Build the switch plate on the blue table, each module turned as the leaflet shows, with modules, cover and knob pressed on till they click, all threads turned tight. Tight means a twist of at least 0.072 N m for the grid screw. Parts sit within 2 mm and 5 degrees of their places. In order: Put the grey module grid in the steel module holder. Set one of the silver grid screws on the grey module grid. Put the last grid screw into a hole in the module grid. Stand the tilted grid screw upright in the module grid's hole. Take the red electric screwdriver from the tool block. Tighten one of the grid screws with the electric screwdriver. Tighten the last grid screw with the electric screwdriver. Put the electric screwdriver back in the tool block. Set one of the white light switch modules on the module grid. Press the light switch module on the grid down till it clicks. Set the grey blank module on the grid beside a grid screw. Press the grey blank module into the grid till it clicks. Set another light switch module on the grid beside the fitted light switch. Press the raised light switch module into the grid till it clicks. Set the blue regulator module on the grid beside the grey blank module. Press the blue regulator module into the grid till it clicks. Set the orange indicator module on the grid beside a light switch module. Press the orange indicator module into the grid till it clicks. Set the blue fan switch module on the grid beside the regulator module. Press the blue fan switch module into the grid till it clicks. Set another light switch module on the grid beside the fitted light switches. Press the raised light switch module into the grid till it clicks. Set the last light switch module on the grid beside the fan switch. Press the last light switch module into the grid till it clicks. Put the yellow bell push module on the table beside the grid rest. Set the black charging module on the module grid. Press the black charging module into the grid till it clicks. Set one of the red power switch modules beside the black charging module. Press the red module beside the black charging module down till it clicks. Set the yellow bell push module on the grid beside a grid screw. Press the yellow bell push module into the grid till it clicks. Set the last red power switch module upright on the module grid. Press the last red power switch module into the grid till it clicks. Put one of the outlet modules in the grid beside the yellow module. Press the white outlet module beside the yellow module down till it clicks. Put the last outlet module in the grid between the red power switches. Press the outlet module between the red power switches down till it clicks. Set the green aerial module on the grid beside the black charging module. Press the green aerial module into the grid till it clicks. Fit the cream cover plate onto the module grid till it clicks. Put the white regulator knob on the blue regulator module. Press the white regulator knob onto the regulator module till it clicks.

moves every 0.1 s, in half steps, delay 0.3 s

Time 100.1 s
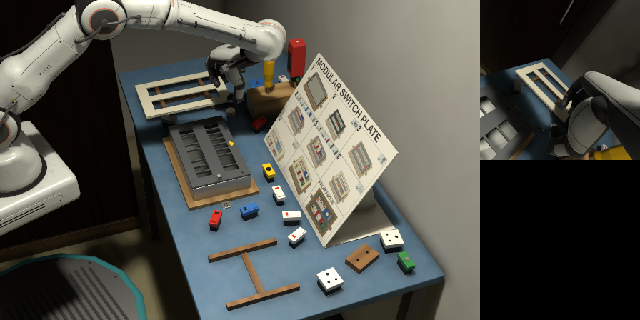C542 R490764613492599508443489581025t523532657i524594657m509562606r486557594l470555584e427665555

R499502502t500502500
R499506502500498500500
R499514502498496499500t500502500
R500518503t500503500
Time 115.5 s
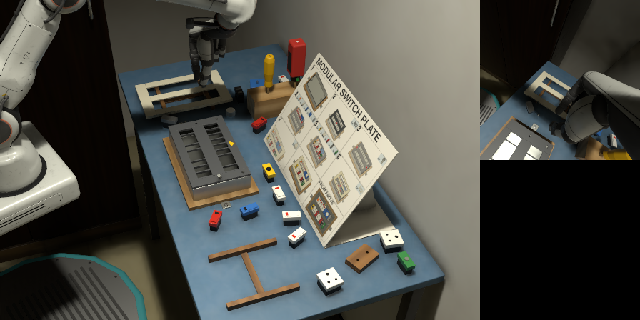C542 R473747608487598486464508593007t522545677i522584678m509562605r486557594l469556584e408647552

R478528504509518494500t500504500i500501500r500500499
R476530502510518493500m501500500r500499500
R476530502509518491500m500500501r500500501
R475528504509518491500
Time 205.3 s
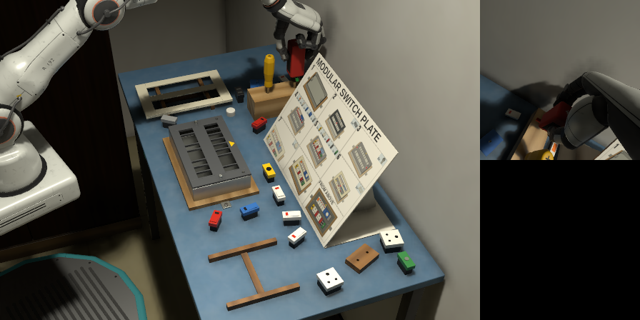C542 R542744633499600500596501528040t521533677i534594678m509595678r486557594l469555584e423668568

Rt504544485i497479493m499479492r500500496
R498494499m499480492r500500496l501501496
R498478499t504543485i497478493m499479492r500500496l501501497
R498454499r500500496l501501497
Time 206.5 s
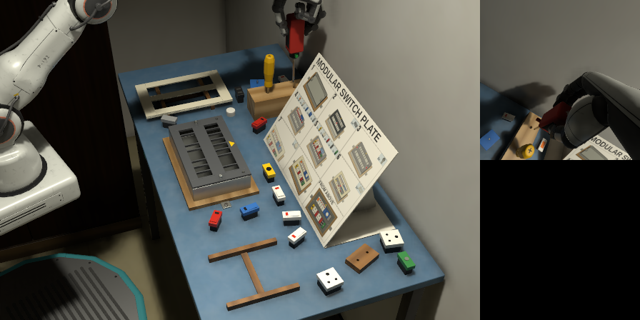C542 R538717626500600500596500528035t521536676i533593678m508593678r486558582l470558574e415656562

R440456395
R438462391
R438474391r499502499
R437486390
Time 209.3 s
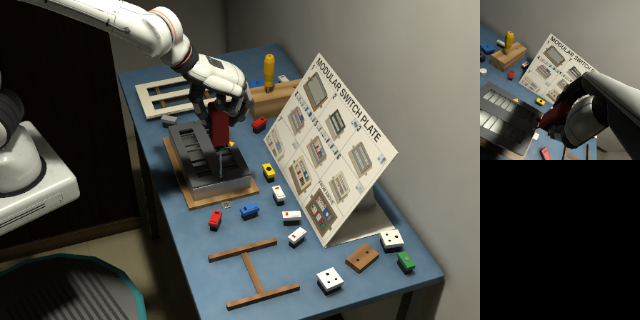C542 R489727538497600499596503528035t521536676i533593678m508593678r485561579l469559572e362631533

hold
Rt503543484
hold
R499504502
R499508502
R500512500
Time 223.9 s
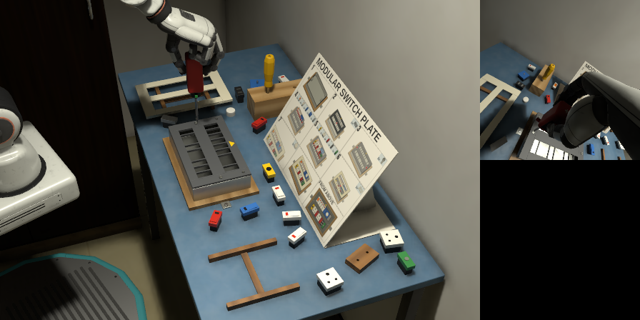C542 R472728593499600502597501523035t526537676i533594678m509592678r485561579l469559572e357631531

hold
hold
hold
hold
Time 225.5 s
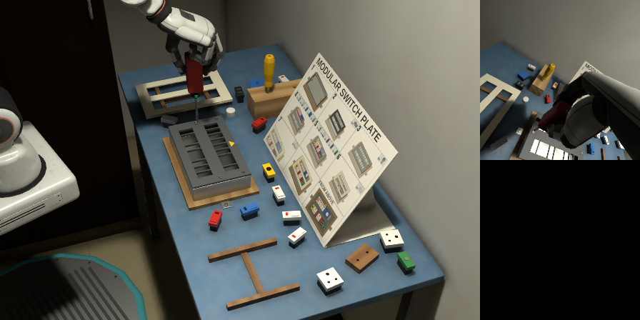C542 R472728593499600502597501523035t526536676i534593678m509592677r485561579l469559572e357631531

hold
hold
hold
hold
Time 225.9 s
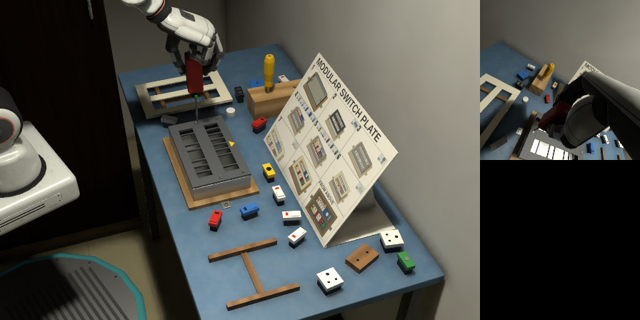C542 R472728593499600502597501522035t526536676i534593678m509592677r485561579l469559572e357631531

R497516498
hold
R497518498
hold
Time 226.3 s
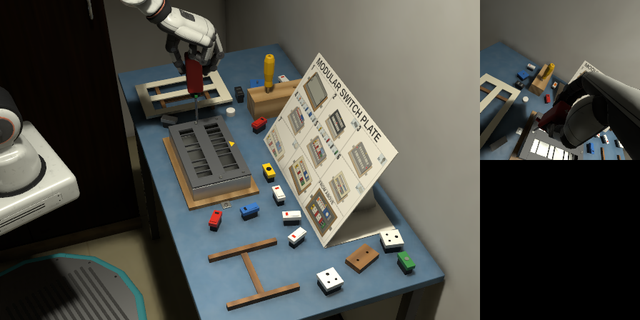C542 R472728593499600502597501522035t526536676i534593678m509592677r485561579l469559572e357631531

Rt503542485i497478493
hold
R497516498499502502500
hold
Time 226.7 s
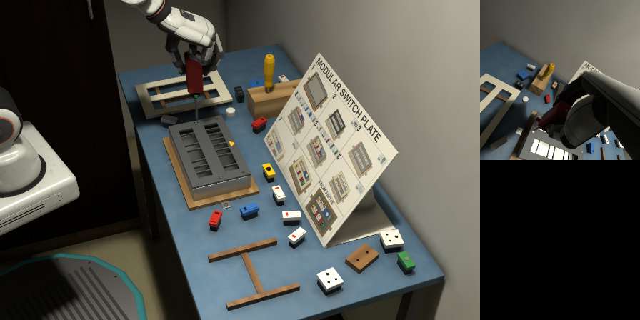C542 R472728593499600502597501522035t526536676i534593678m509592677r485561579l469559572e357631531

R497518498
hold
hold
hold
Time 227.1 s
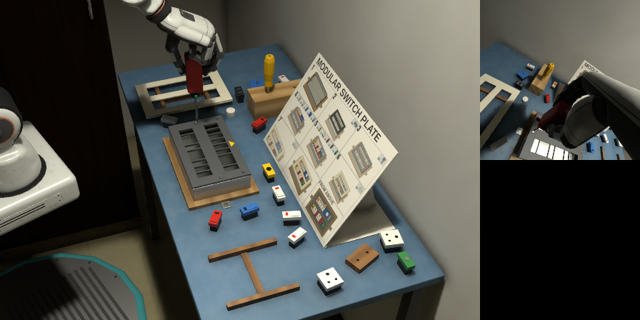C542 R472728593499600502598501522035t526536676i534593678m509592677r485561579l469559572e357631531

hold
R497516498
hold
hold
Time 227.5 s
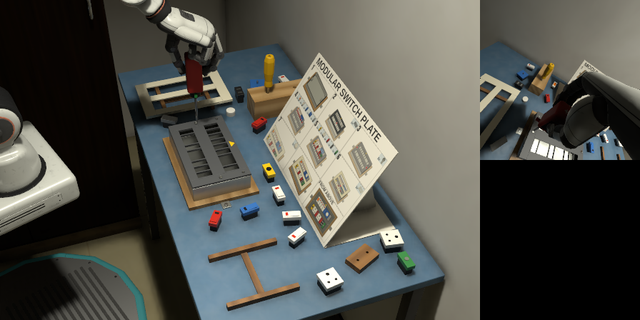C542 R472728593499600502598501522035t526536676i534593678m509592677r485561579l469559572e357631531

R497518498
hold
hold
R497518498499502502500
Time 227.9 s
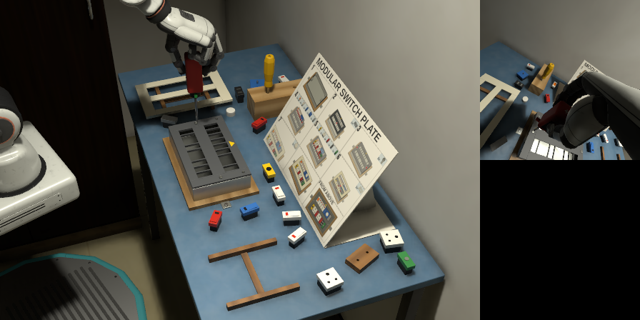C542 R472728593499600502598501522035t526536676i534593678m509592677r485561579l469559572e357631531

hold
R498516499
hold
R497518498t504542485
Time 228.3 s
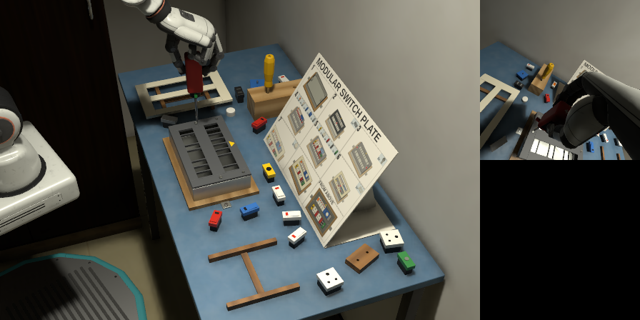C542 R472728593499600502598501521035t526536676i534593678m509592677r485561579l469559572e357631531

hold
hold
R497516498
hold
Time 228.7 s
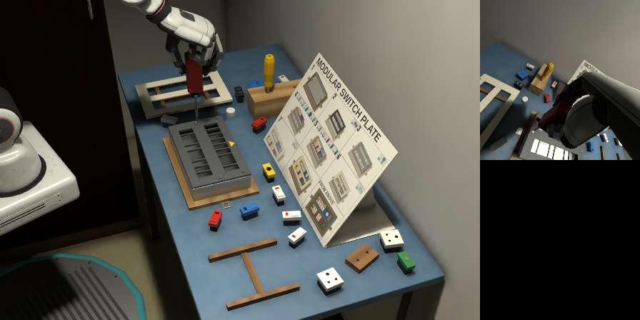C542 R472728593499600502598501521035t527536676i534593678m509592677r485561579l469559572e357631532

hold
hold
R497518498
hold
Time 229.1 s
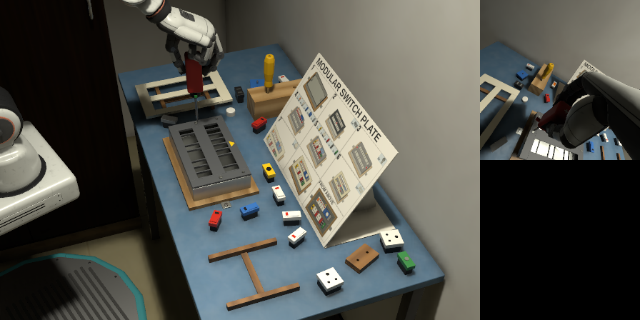C542 R472728593499600502598501521035t527536676i534593678m509592677r485561579l469559572e357631531

hold
R497516498499502502500
hold
hold
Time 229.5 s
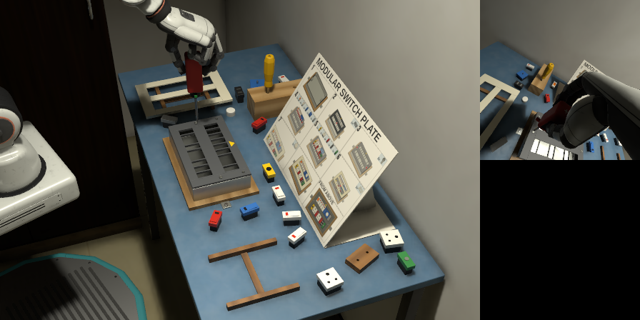C542 R472728593499600502598501521035t527536676i534593678m509592677r485561579l469559572e357631531

R498518496
hold
hold
hold
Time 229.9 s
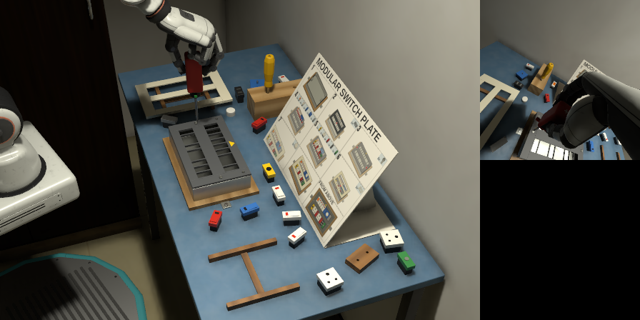C542 R472728593499600501598501520035t527536676i534593678m509592677r485561579l469559572e357631531

R497516498
hold
R497518498
hold
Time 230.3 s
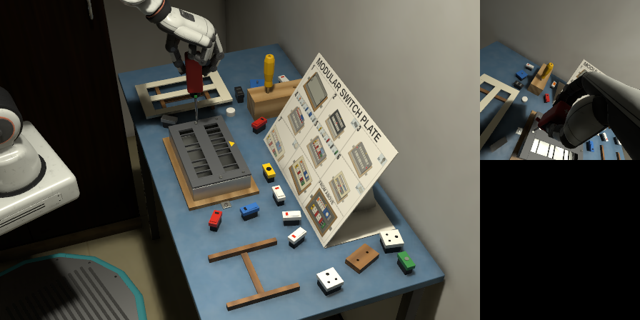C542 R472728593498600502598501520035t527536676i534593678m509592677r485561579l469559572e357631532

hold
R497516498500502500500
hold
hold
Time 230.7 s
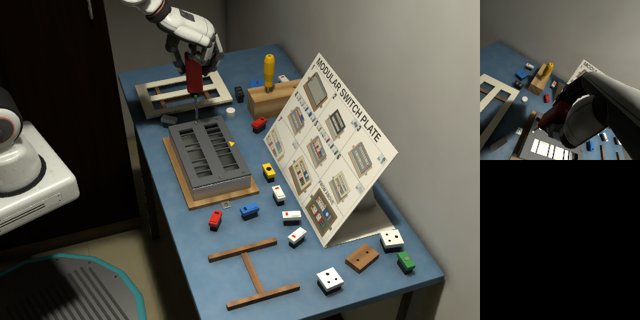C542 R472728593499600502598501520035t527536676i534593678m509592677r485561579l469559572e357631531

hold
R498516499499500502500
hold
hold
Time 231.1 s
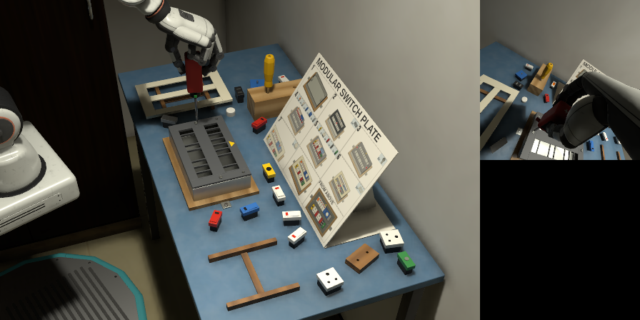C542 R472728593499600502598501519035t527536676i534593678m509592677r485561579l469559572e356631531

hold
R498518496
hold
hold
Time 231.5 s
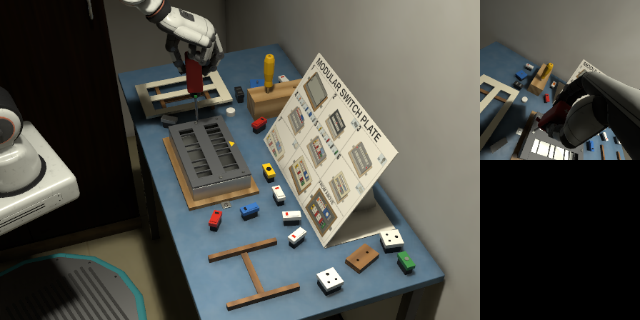C542 R472728593499600502598501519035t527536676i534593678m509592677r485561579l469559572e357631531

hold
R497516498
hold
R497518498
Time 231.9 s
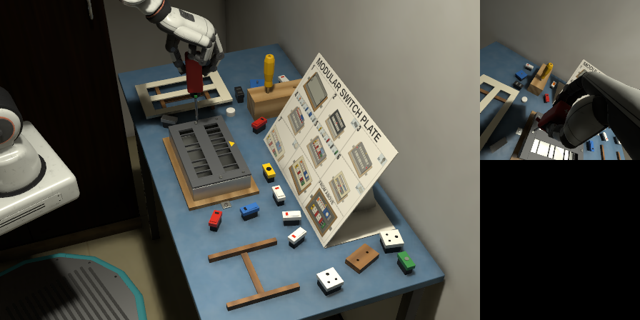C542 R472728593499600502598501519035t527536676i534593678m509592677r485561579l469559572e357631531

hold
hold
hold
R497516498499502502500
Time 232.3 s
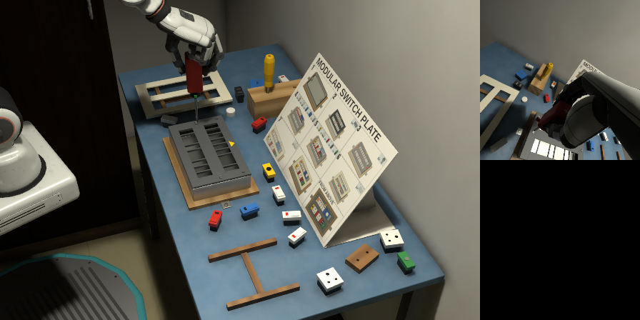C542 R472728593499600502598501519035t527536676i534593678m509592677r485561579l469559572e357631531

hold
hold
R498518496
hold
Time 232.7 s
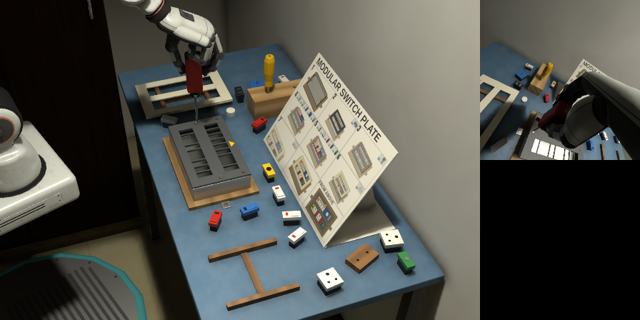C542 R472728593499600502598501519035t527536676i534593678m509592677r485561579l469559572e357631531

hold
hold
hold
hold
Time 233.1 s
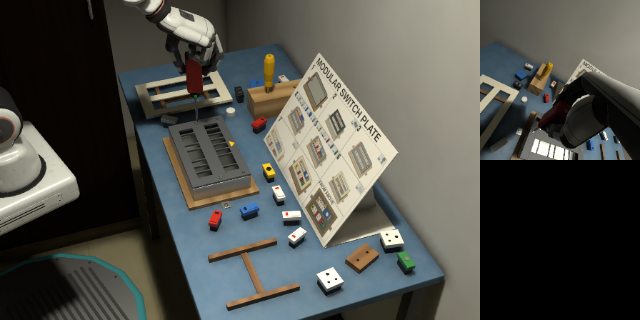C542 R472728593499600502598501519035t527536676i534593678m509592677r485561579l469559572e357631532

R497516498
hold
hold
R497518498
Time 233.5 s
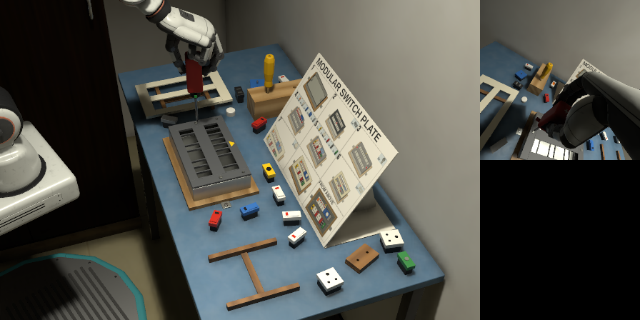C542 R472728593499600502598501519035t527536676i534593678m509592677r485561579l469559572e357631532

hold
R498518496499502502500
hold
hold
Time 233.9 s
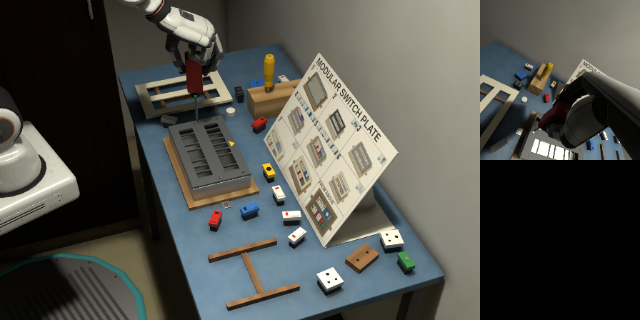C542 R472728593499600502598501519035t527536676i534593678m509592677r485561579l469559572e357631532

R497516498
hold
R497518498
hold
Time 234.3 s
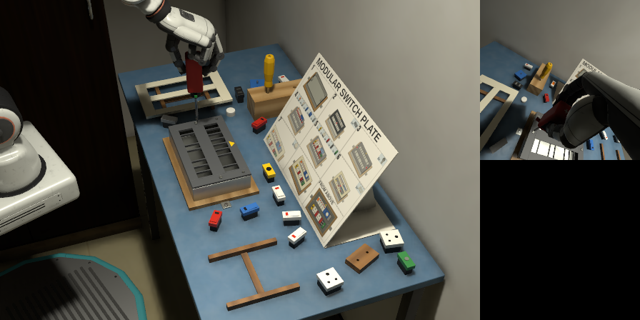C542 R472728593499600502598501518035t527536676i534593678m509592677r485561579l469559572e357631532

hold
hold
R498516496
hold
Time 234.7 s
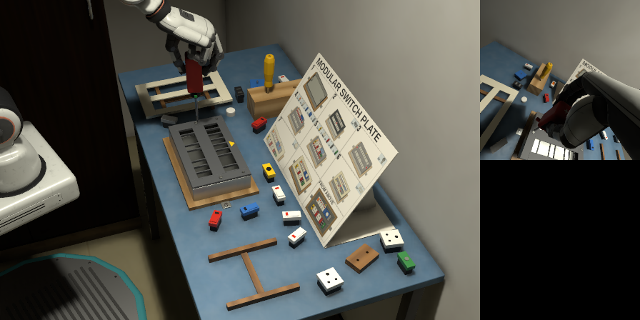C542 R472728593499600502598501518035t527536676i534593678m509592677r485561579l469559572e357631532

hold
R497518498500502500500
hold
hold
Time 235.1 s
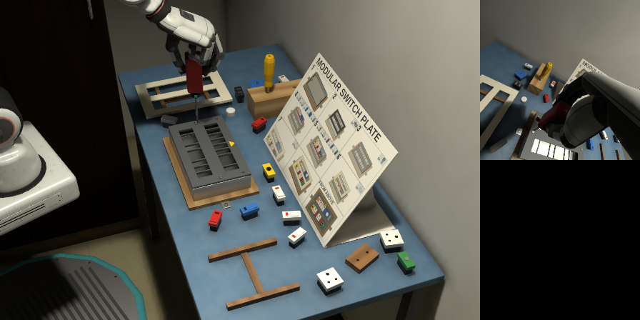C542 R472728593499600502598501518035t527536676i534593678m509592677r485561579l469559572e357631532

hold
hold
R497516498
hold
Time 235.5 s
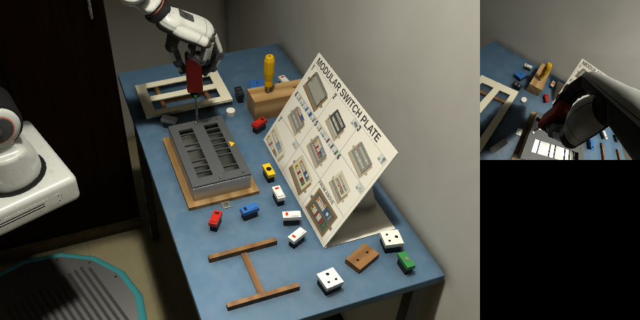C542 R472728593499600502598501517035t527536676i534593678m509592677r485561579l469559572e357631531

hold
R498518496499502502500
hold
hold
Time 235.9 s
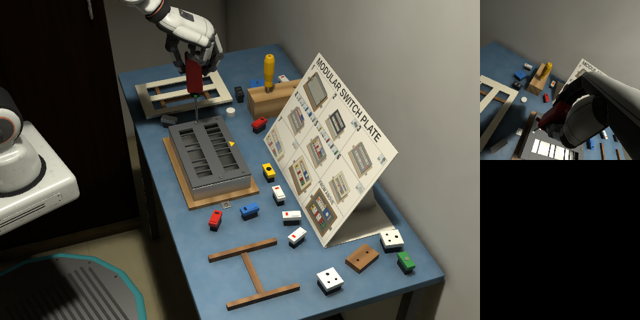C542 R472728593499600502598501517035t527536676i534593678m509592677r485561579l469559572e357631531

R497516498
hold
hold
hold
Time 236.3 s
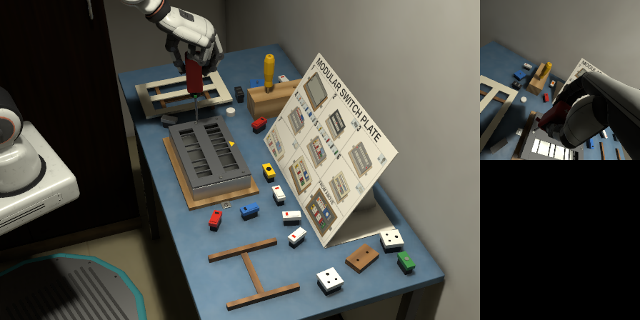C542 R472728593499600502599501517035t527536676i534593678m509592677r485561579l469559572e357631531

R498518496
hold
hold
hold
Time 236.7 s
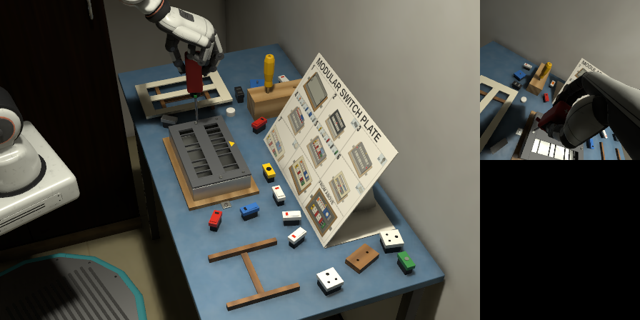C542 R472728593499600502599501517035t527536676i534593678m509592677r485561579l469559572e357631531

R497516498
hold
hold
R497518498499502502500
